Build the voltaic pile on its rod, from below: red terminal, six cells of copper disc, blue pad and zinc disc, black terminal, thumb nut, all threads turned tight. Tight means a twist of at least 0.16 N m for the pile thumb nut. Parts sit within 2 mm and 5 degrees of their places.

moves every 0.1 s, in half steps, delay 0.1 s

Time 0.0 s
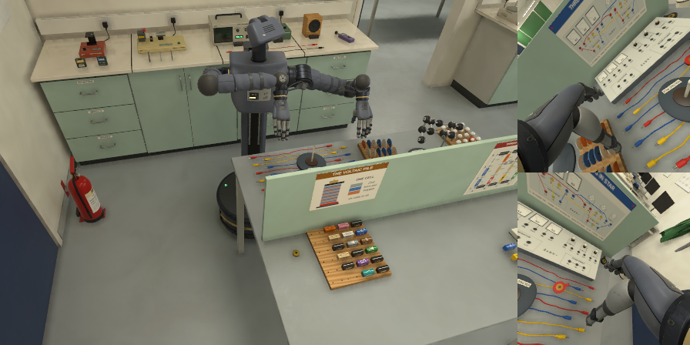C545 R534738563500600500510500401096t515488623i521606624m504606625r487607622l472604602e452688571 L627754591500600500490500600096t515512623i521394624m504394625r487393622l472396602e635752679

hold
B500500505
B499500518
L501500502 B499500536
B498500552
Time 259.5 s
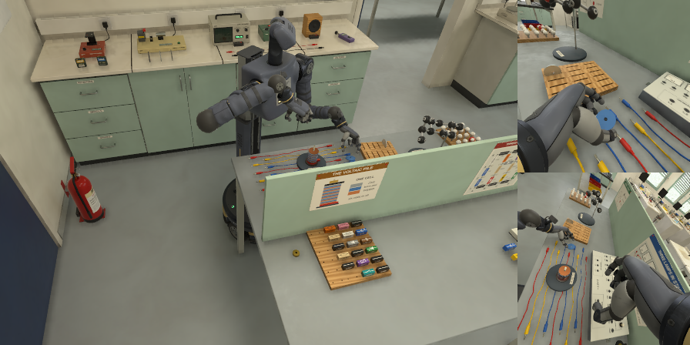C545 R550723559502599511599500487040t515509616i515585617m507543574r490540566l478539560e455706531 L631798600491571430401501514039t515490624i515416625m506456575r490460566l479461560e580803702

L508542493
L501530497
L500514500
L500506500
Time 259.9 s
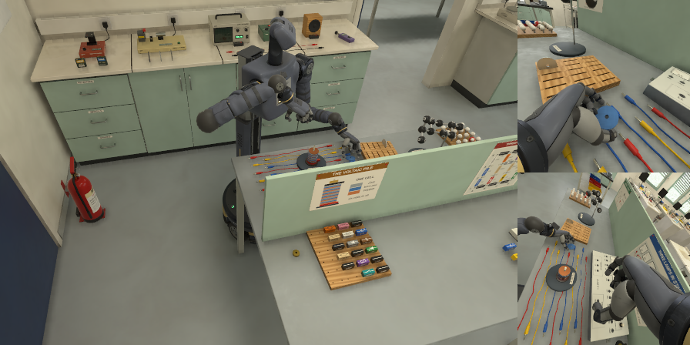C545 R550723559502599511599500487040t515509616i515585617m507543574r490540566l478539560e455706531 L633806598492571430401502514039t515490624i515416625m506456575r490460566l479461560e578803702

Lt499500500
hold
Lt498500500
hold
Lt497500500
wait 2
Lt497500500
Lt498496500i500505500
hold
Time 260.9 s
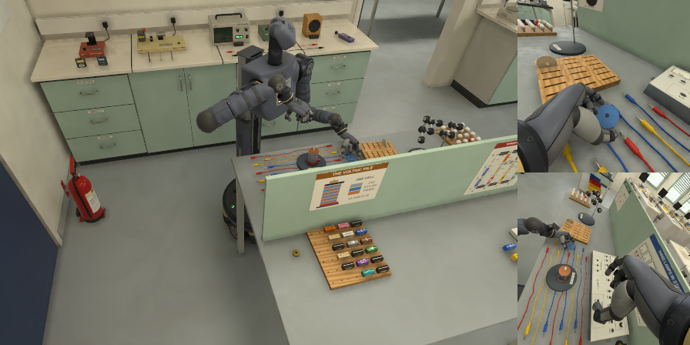C545 R549723560502599511599500487040t515509616i515585617m507543574r490540566l478539560e455706531 L633807598492571430401502514039t516490624i515417625m506456575r490460566l479461560e578803702

Lt499496500i500505500
Lt499496500i500505500
Lt499496500i500505500
L500502500t498496500i500505500
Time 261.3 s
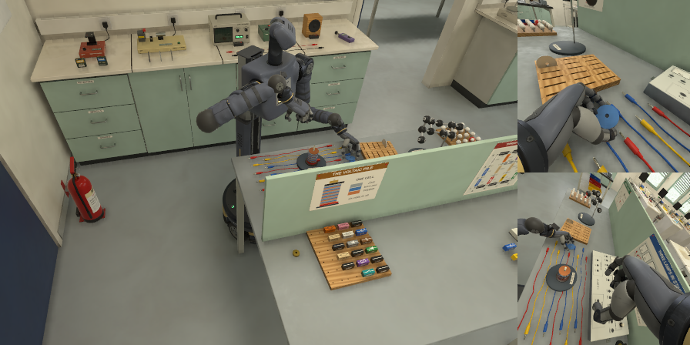C545 R549723559502599511599500487040t515509616i515585617m507543574r490540566l478539560e455706531 L633807598492571430401502514033t517487625i515423625m506456575r490460566l479461560e578803702

Lt498496500i500505500
Lt498499500i500501500
Lt499495499i501504499m500500498r500500499l500500499
Lt499492499i501506499m500500497r500500497l501500497
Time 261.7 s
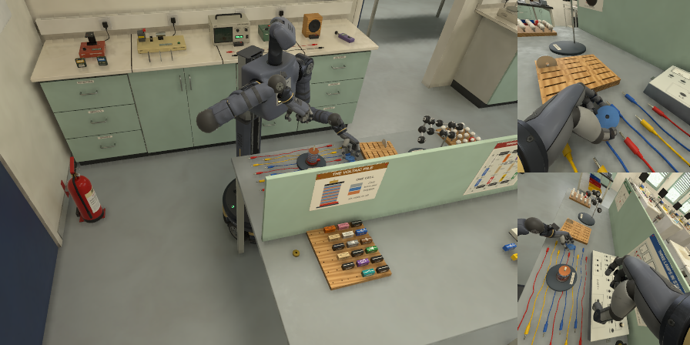C545 R549723559502599511599500487040t515509616i515585617m507543574r490540566l478539560e455706531 L633807598492571430401502514031t517487625i515425625m506456575r490460566l479461560e578803703

hold
Li500507499m500500497r500500497
Lt498492499m500500497r500500497l501500497
Lt499492499m500500497
Lm500500497r500500497
Lm500500497r500499497l500499498
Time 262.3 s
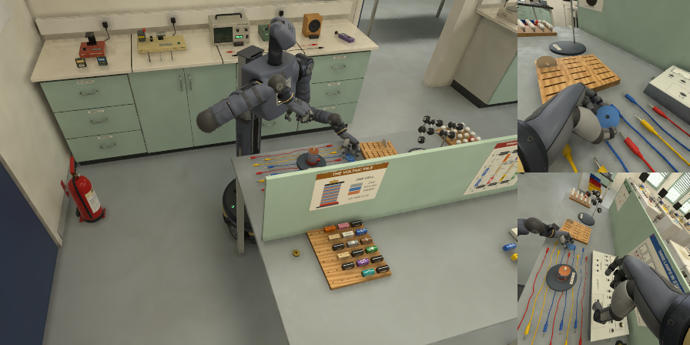C545 R549723559502599511599500487040t515509616i515585617m507543574r490540566l478539560e455706531 L633807598492571430401502514028t517485624i515427625m506456569r490460561l479461555e578803703

L500494500
L500486500m500500497
L500478500i501508499r500499499l500499499e514498497
L500466500500502500500t499495500
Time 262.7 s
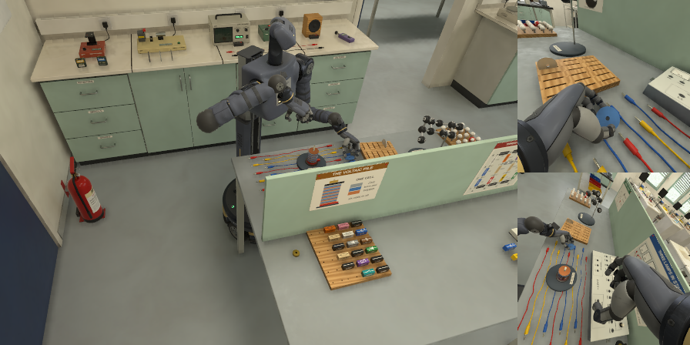C545 R550723559502599511599500487040t515509616i515585617m507543574r490540566l478539560e455706531 L633805598492571430401502514023t516481624i515429625m506456566r490459559l479460553e578803702

L495442496500508500500t500494500r500499499l500499499
L488422491503518501500t500495500i500503500
L477410483504528500500t501496499i500502500m500500502r500500501l500500501
L466410480504534500500r500500502l500501502
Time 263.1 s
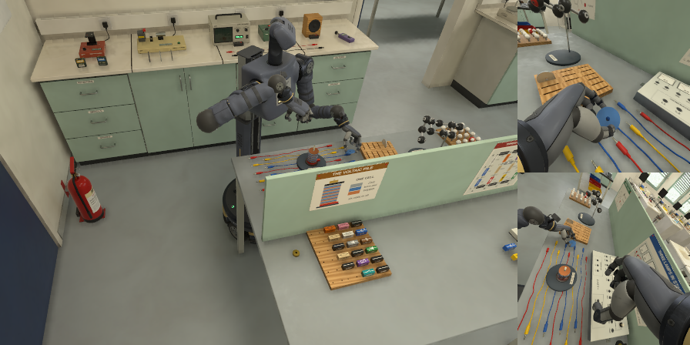C545 R549723560502599511599500487040t515509616i515585617m507543574r490540566l478539560e455706531 L631792597486572432403502522023t516481624i515430625m507456565r490458558l479459552e585802700

L457416481504538500500t501495499i501505499m500500502
L449424483506538499500t500494499
L439434481506538499500t500493499i500506499
L432442481507538496500t500492499i500506499m500500499r500500499l501499499
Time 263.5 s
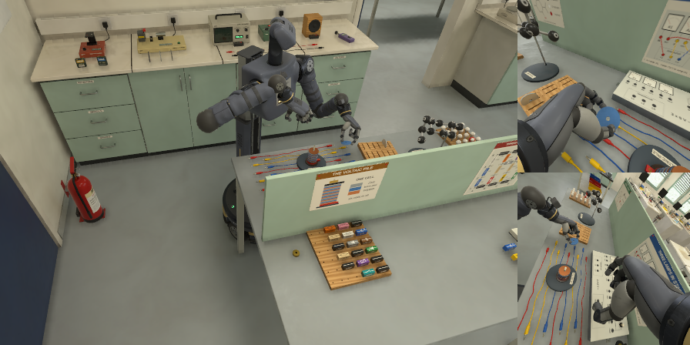C545 R550723560502599511599500487040t515509616i515585617m507543574r490540566l478539560e455706531 L620775593470575441412501547023t516481624i515430625m506456567r490458560l478460554e600797691

L423452481508538493500i501507499
L415460484509536492500t501492499i501507499m500500498r500500498l500499499
L408476487511534491500
L409494489512534489500l500500499
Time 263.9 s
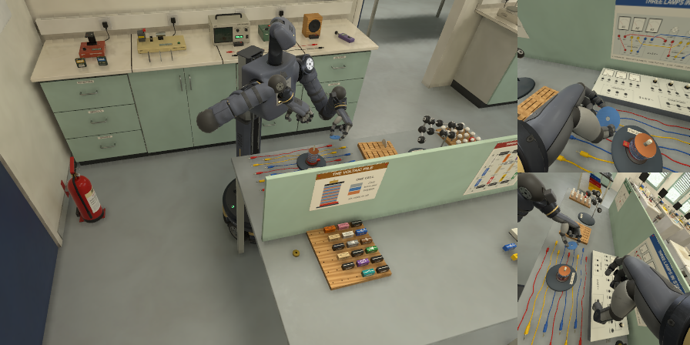C545 R550723559502599511599500487040t515509616i515585617m507543574r490540566l478539560e455706531 L603766590460580456428502569023t516481624i515430625m507456565r490458558l479459553e609792680

L422520496514532488500
L441540501514526488500
L467544503508514491500t501493499i501505499
L489536501503506496500t501494499l500500501
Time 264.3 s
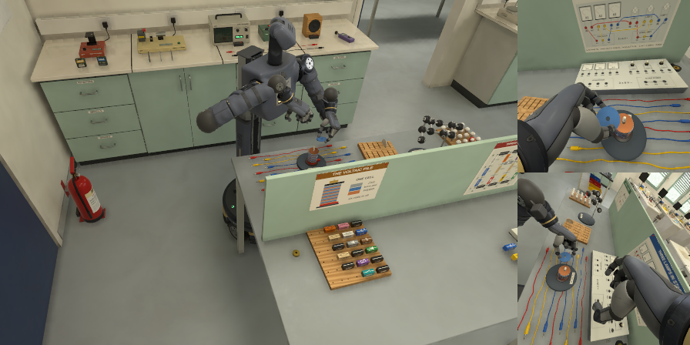C545 R549723559502599511599500487040t515509616i515585617m507543574r490540566l478539560e455706531 L588771590460587473444500583023t516481624i515430625m507456565r490458558l479459552e609791673

L501520502t500495500i500503500m500500501r500500501
Lm500500502r500500502l500501502
L500500500
Lm500500502
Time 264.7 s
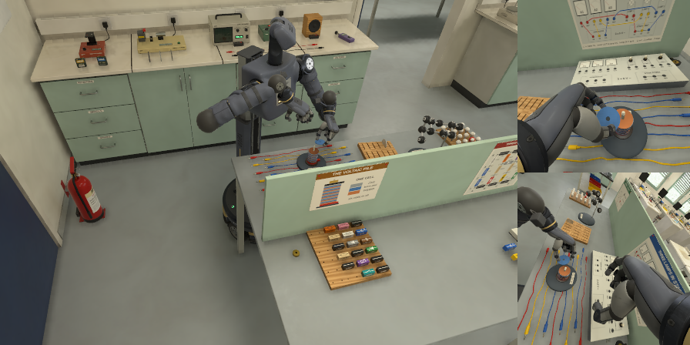C545 R550723560502599511599500487040t515509616i515585617m507543574r490540566l478539560e455706531 L587775590460588473445500583023t516481625i515430626m507456566r490458559l478460554e608792677

hold
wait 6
L493500495
L484500488
L474498482e498496476
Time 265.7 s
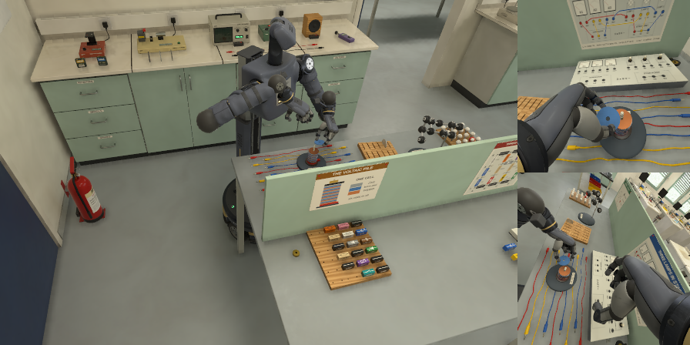C545 R550723560502599511599500487040t515509616i515585617m507543574r490540566l478539560e455706531 L586775589460588473445500583023t516480625i515429626m507456567r490458560l478460554e608792676

L469498478e507490475
L473498481e512486480
L480500486e510488485
L491502492e506494494
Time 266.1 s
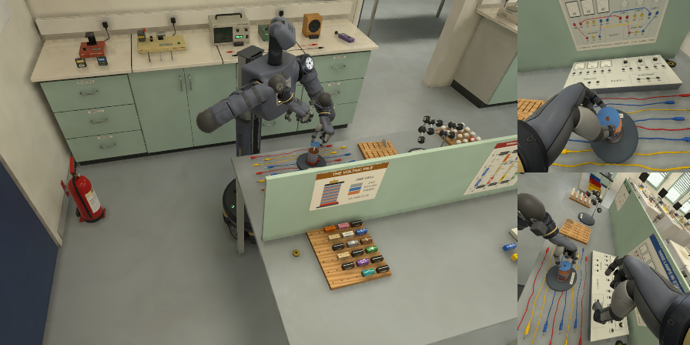C545 R550723559502599511599500487040t515509616i515585617m507543574r490540566l478539560e455706531 L581775585460588473445500583023t516480625i515429626m507456567r490458560l478460554e609790671

L497508495
L503512496
L503512496
L502508499
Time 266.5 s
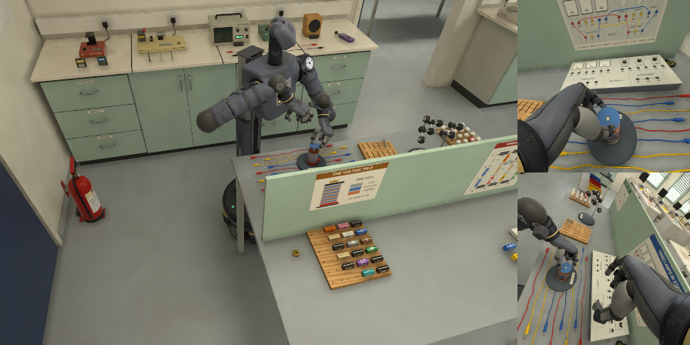C545 R550723559502599511599500487040t515509616i515585617m507543574r490540566l478539560e455706531 L580776584460588473445500583023t516481625i515430626m507456567r490458560l478460554e609790671

L500506500t499496499i501505499r500500501l501500501
hold
hold
hold
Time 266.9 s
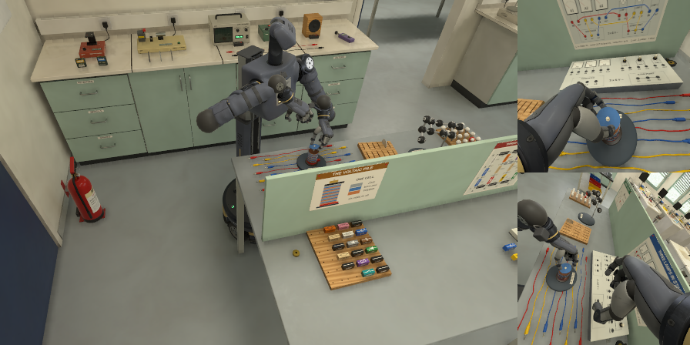C545 R550723559502599511599500487040t515509616i515585617m507543574r490540566l478539560e455706531 L580778584460588473445500583023t515481624i515431625m507456567r490458560l479460555e609791672

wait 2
L501504502t501495499
L501508502
L498508501
L500508500
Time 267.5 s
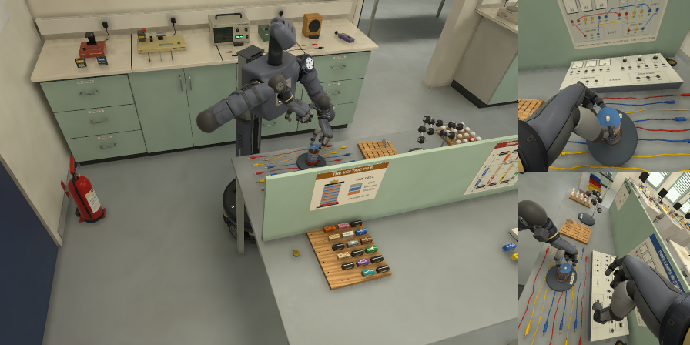C545 R550723559502599511599500487040t515509616i515585617m507543574r490540566l478539560e455706531 L580778584460588473445500583023t516481624i515431625m507456567r490458561l479460555e609791673

hold
hold
L498500501
hold
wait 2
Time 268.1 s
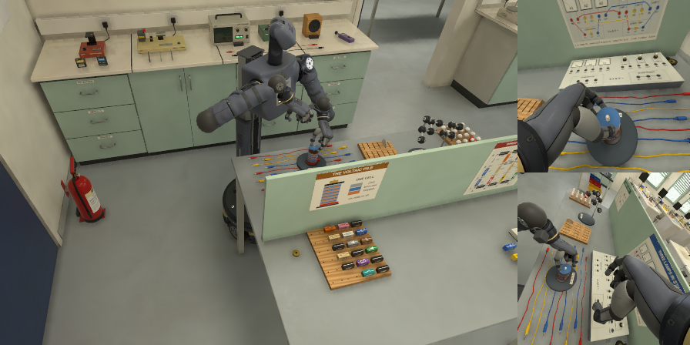C545 R550723559502599511599500487040t515509616i515585617m507543574r490540566l478539560e455706531 L580779584460588473445500583023t516481624i515430625m507456567r490458561l479460555e608791674

hold
L500504500
L498510501t502495500
L498514501
L500514500
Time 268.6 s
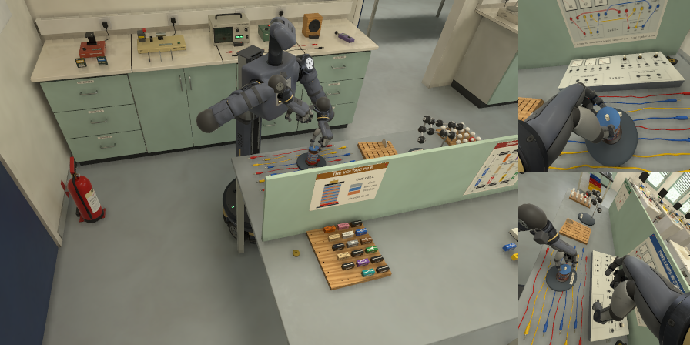C545 R550723559502599511599500487040t515509616i515585617m507543574r490540566l478539560e455706531 L580781584460588473445500583022t516481624i515430625m507456567r490458561l479460555e608792674

L500512500
L500514500t498496499
L502516499t496496499i500504499
L502516499
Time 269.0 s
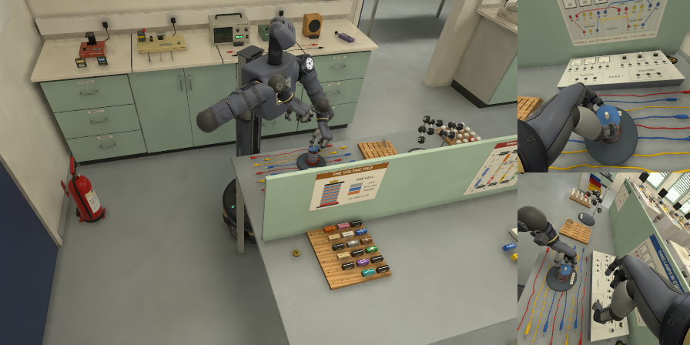C545 R549723560502599511599500487040t515509616i515585617m507543574r490540566l478539560e455706531 L580782584460587473445500583019t520478624i515433625m507456567r490458561l479460555e607792676

Lt495501500i500498500m500500502r500501501l500500501
L501514497t495509501i500487501m500499503r500501503l500500502
Lt495515501i500481501m500499504r500501505
Lt494516501i500483500m500499503l500500502
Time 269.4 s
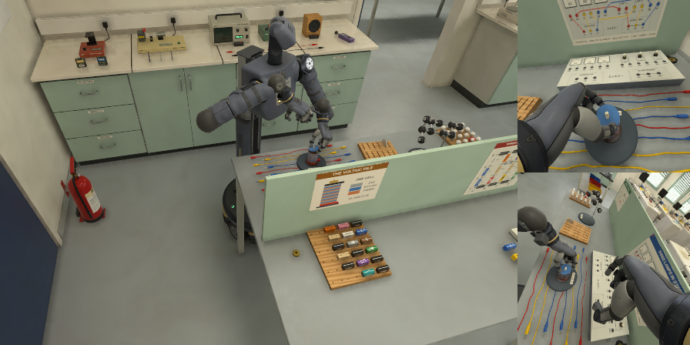C545 R549723560502599511599500487040t515509616i515585617m507543574r490540566l478539560e455706531 L580783584459587473445500583024t521480623i515426625m507456570r490459563l479460556e607792677

Lt492516500m500501504l500500502
hold
Lt499501500
Lt501498500l500501501
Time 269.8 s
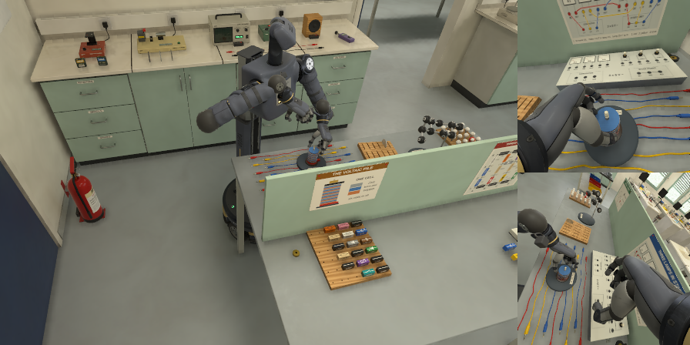C545 R550723559502599511599500487040t515509616i515585617m507543574r490540566l478539560e455706531 L580784584460588473445500583047t514497624i515413625m507456574r490460566l479460558e607793677

hold
hold
L500482500t500498500i500502500
L502462499t500494500i500507500m500500499r500500499l501500499
L506434494497496495500t500496500i500504500m499500500r499500500l501500500e524474450
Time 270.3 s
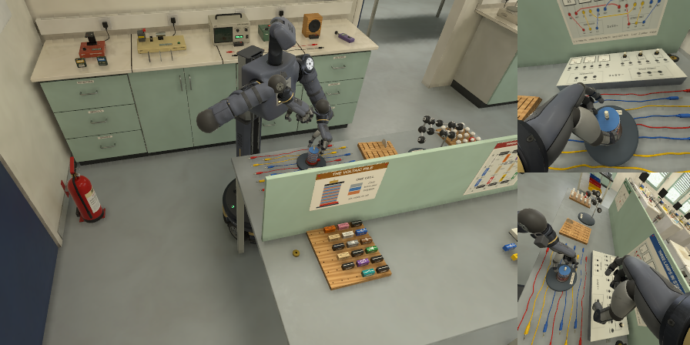C545 R550723559502599511599500487040t515509616i515585617m507543574r490540566l478539560e455706531 L580783584460588473445500583044t515494624i515413625m507456574r490460566l478461559e607792676

L512416489496494489500t500496500i500504500e550448438
L525426484494490478500t500499500i500499500m500500501r500500501l500500501e555440444
L540446482494488469500
L553462488494488464500
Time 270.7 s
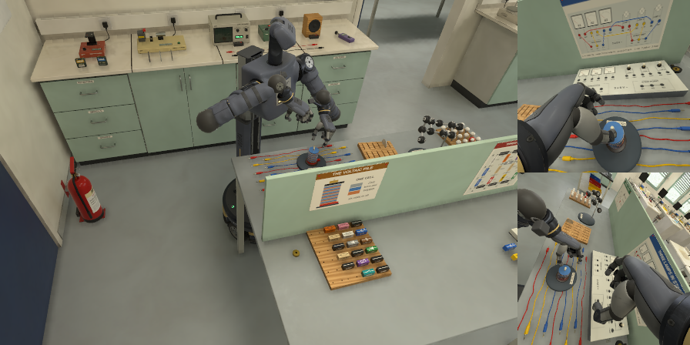C545 R550723559502599511599500487040t515509616i515585617m507543574r490540566l478539560e455706531 L583768582469590469441508581037t515489624i515418625m506457574r490460566l479461559e615783665

L561470498497490463500
L566476507501492461500
L570482514503494461500
L574486518505496460500
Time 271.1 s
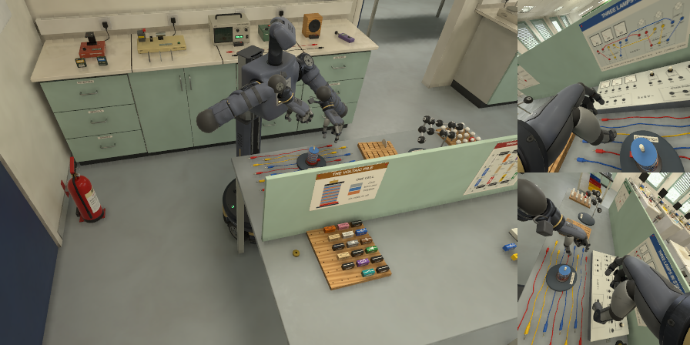C545 R549723559502599511599500487040t515509616i515585617m507543574r490540566l478539560e455706531 L597761580497594466440526576037t515489624i515417625m506456575r490460566l479461560e623775663

L579490522506498462500
L583496529509500463500
L586500534513500463500e542464566
L591502539516502463500
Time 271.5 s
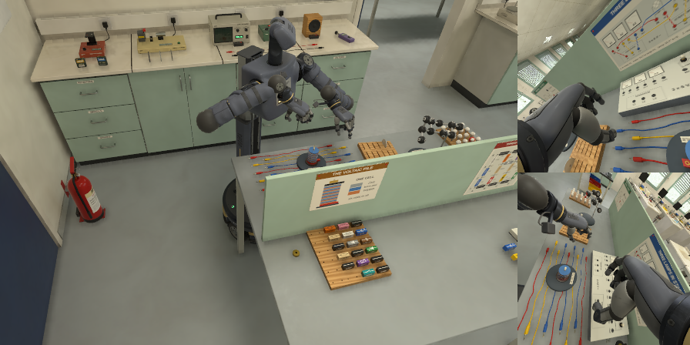C545 R550723559502599511599500487040t515509616i515585617m507543574r490540566l478539560e455706531 L614759585524592471448538577038t515489624i515417625m506456575r490460566l479461560e632768672

L594506541517502465500e524476579
L594510546518504467500e515484583
L595514547519504469500e513476589
L596516549520504470500
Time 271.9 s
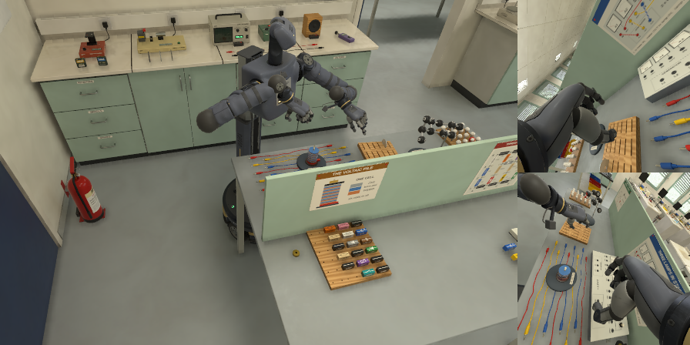C545 R550723559502599511599500487040t515509616i515585617m507543574r490540566l478539560e455706531 L635760594547586481460540582038t515489624i515417625m506456575r490460566l479461560e637762688

L596518552521506472500
L594522553523508476500
L594526553523508480500
L592530554525508484500
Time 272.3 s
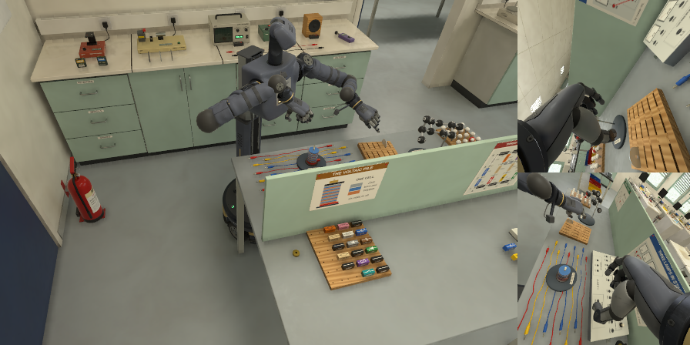C545 R550723559502599511599500487040t515509616i515585617m507543574r490540566l478539560e455706531 L656764606564577492471533590038t515489624i515417625m506456575r490460566l479461560e639755707

L590532555527510487500
L584538551530512492500
L575544547533512497500
L548550533527512503500
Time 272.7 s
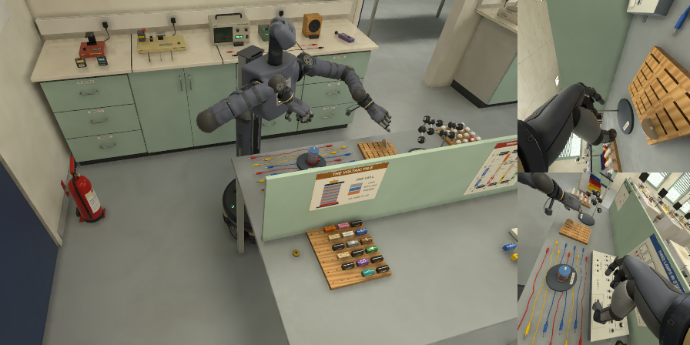C545 R550723560502599511599500487040t515509616i515585617m507543574r490540566l478539560e455706531 L676771617571571502481516597038t515489624i515417625m506456575r490460566l479461560e637748720

L523558517519510505500
L508566507512506505500e498506501
L501568502
L499558498
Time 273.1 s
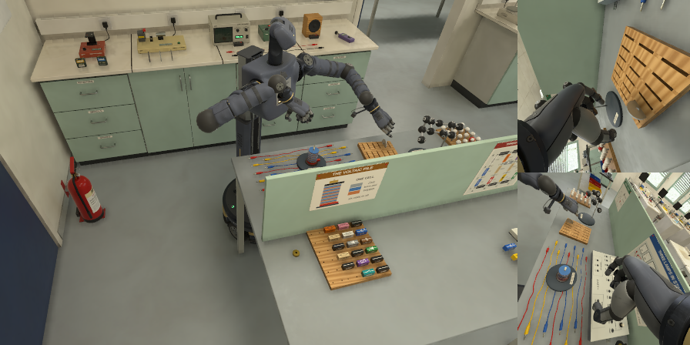C545 R550723559502599511599500487040t515509616i515585617m507543574r490540566l478539560e455706531 L683783622569572509488500599038t515489624i515417625m506456575r490460566l479461560e637747721

L497544499
L498522501
hold
L500500500
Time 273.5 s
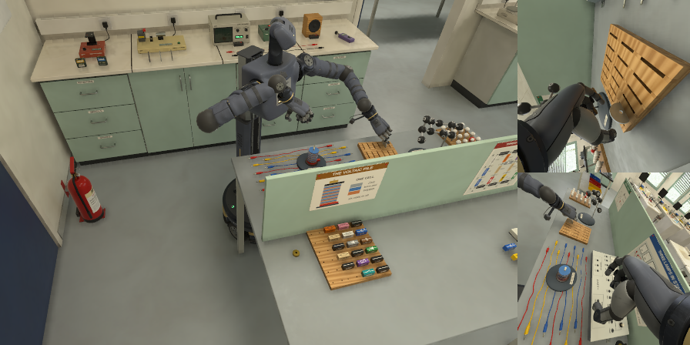C545 R550723559502599511599500487040t515509616i515585617m507543574r490540566l478539560e455706531 L683793622569572509488500599038t515489624i515417625m506456575r490460566l479461560e636750721

hold
hold
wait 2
L500508500
L500518500
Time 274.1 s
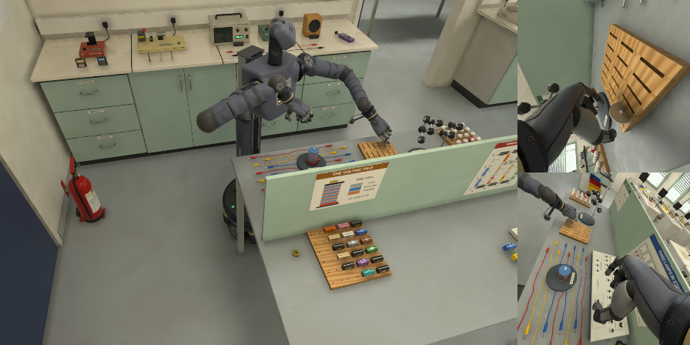C545 R550723559502599511599500487040t515509616i515585617m507543574r490540566l478539560e455706531 L683793622569572509488500599038t515489624i515417625m506456575r490460566l479461560e636750721

L500528500
L502532499
L500530500
L500522500t500496500i500505500
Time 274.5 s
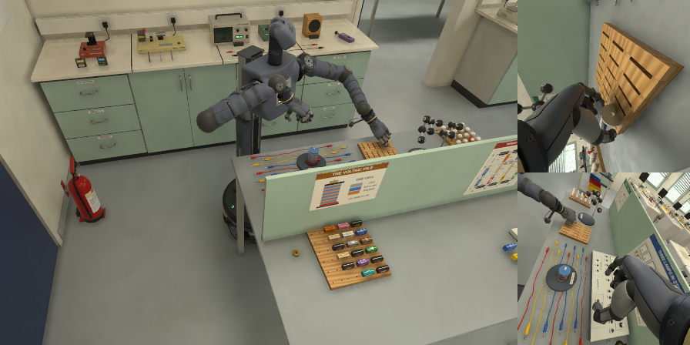C545 R550723559502599511599500487040t515509616i515585617m507543574r490540566l478539560e455706531 L683799622569572509488500599038t515489624i515417625m506456575r490460566l479461560e635752720

L500514500t500495500
L500510500i500505500
Lt500496500i500505500
Lt500501500i500505500
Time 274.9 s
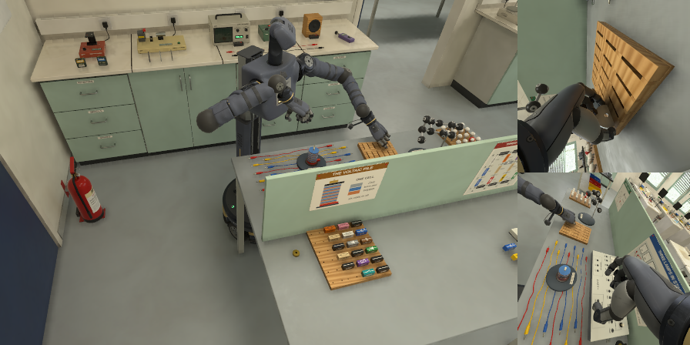C545 R550723559502599511599500487040t515509616i515585617m507543574r490540566l478539560e455706531 L683802622569572509488500599031t515486624i515422625m506456575r490460566l479461560e635754720

hold
Lt501497500i501503500m500500499r500500499l500500499
Lt501492499i501506499m500500497r500500497l500500497
L498500501l501500497
Lt500492499i500508499m500500497r500500497
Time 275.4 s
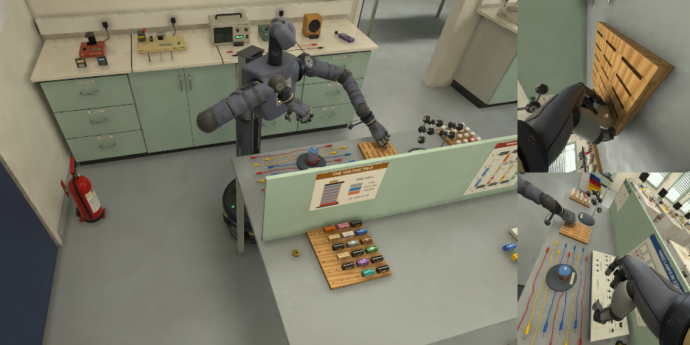C545 R550723559502599511599500487040t515509616i515585617m507543574r490540566l478539560e455706531 L683802622569572509488500599030t515485624i515424625m506456574r490460565l479461559e635754720

L500492500t500493500m500500497r500500497l501499497
L500482500i501508499m500500497
L500472500m500500497r500500497
L500464500m500500497r500500497l500500498
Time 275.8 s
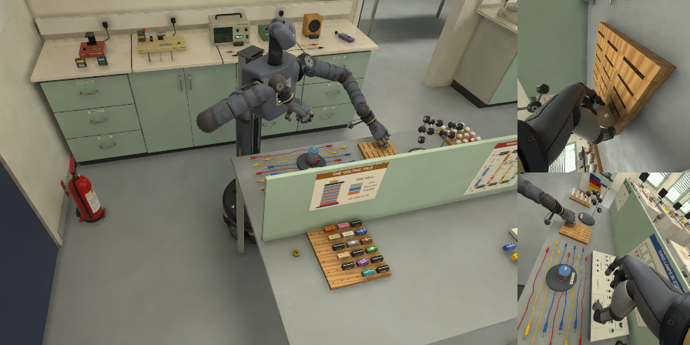C545 R550723559502599511599500487040t515509616i515585617m507543574r490540566l478539560e455706531 L683800622569572509488500599029t515485624i515425625m506456570r490460561l479460555e635753720

L500440500500498500500
L496416497500498504500m500500497r499499498l500499498
L482406492498494517500
L463410484498490529500e521466477
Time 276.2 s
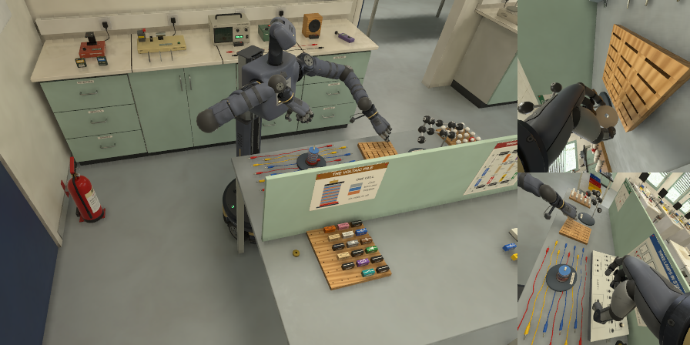C545 R550723559502599511599500487040t515509616i515585617m507543574r490540566l478539560e455706531 L683788622568573509487500599029t515485625i515425625m506456566r490460559l479460553e636749721

L448422477497492536500m500499499r500499499
L436438472497494539500
L428452469497498539500
L424460467497500539500
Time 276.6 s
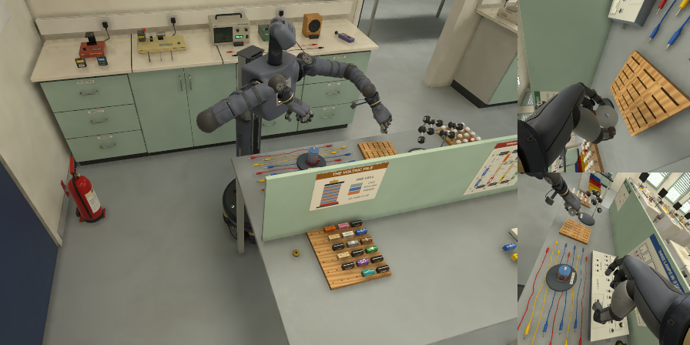C545 R550723559502599511599500487040t515509616i515585617m507543574r490540566l478539560e455706531 L672772618548587511481498598030t515485625i515425625m506456564r490458558l479459552e641743715

L420468464495504540500
L418474464495506540500
L415480463497506539500
L415484463497508539500
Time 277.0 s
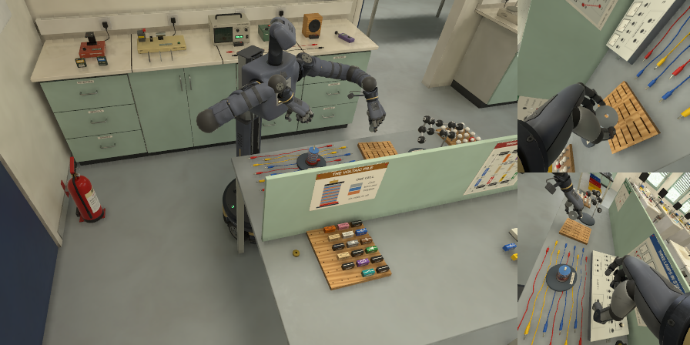C545 R550723559502599511599500487040t515509616i515585617m507543574r490540566l478539560e455706531 L654765610522597507485497599030t515485625i515425625m506455564r490458558l479459552e643743706

L414488461495508540500
L414492461497508539500
L411496460497510539500e500516459
L411500460497510539500
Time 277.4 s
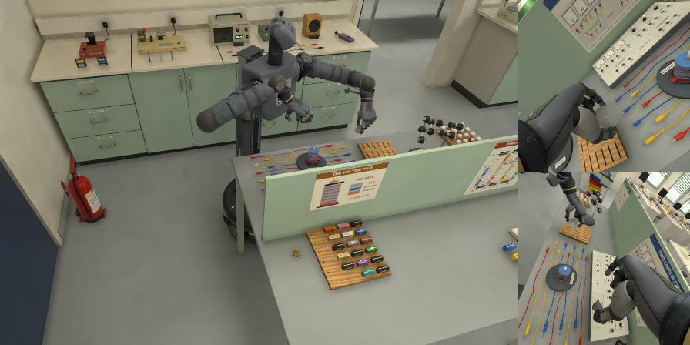C545 R550723559502599511599500487040t515509616i515585617m507543574r490540566l478539560e455706531 L634763602494600504492496600030t515485625i515425625m506455564r490458558l479459552e644746697

L414504461497508539500
L414508461497506539500
L417510462497504539500
L419514463498504538500
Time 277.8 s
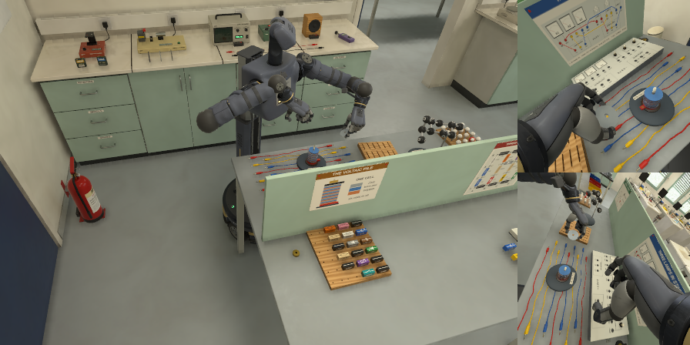C545 R550723559502599511599500487040t515509616i515585617m507543574r490540566l478539560e455706531 L614763594466594503499497600030t515485625i515425625m506455564r490458558l479459552e642752688

L423520465499502539500
L428526469497498540500
L442532475496494537500
L458536482495490532500
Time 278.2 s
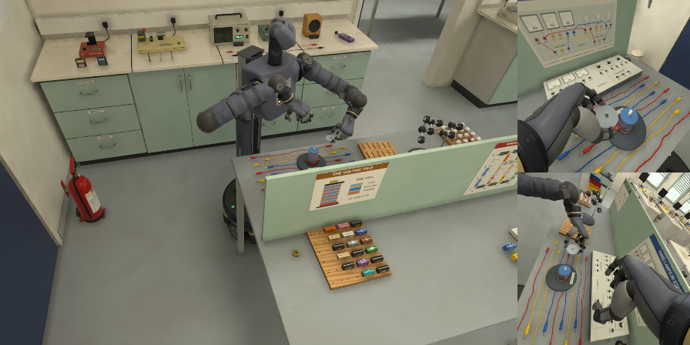C545 R550723559502599511599500487040t515509616i515585617m507543574r490540566l478539560e455706531 L596767586441581502501498600030t515485625i515425625m506455564r490458558l479459552e637761681

L477538492496492521500
L492534498499496510500
L500520500499498503500
hold
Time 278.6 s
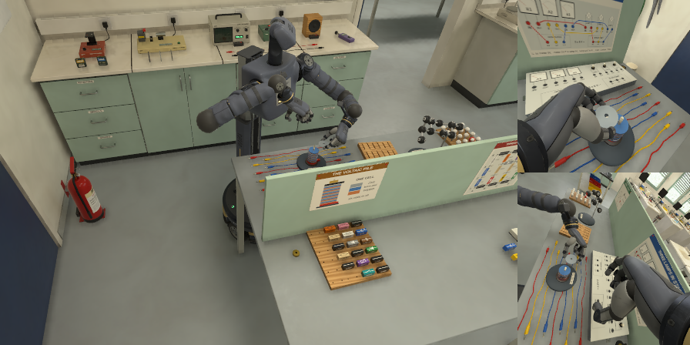C545 R550723560502599511599500487040t515509616i515585617m507543574r490540566l478539560e455706531 L590774583428570497496500600030t515485625i515425625m506455564r490458558l479459552e632770683

hold
hold
Lt501492499i500506500r500499500
hold
hold
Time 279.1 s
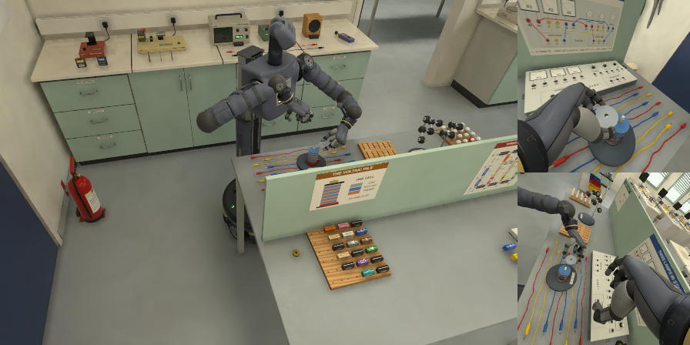C545 R550723559502599511599500487040t515509616i515585617m507543574r490540566l478539560e455706531 L590775583428570497496500600030t515485625i515425625m506455564r490458558l479459552e632770684

hold
hold
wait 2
L488500502
L475498505
